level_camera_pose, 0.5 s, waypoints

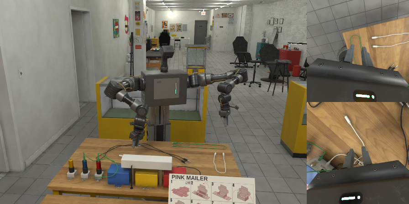R -127 821 1618, -20 97 16, 63 0 77, 23. L 558 739 1807, 12 99 -7, -52 0 -86, 23. Base. Camera 943, 0 30 96, 100 0 0
R468705655480597516563500577023 L639685702512599493448500414023 B500500500

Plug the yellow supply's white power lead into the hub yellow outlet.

R442718670473596508530500595023
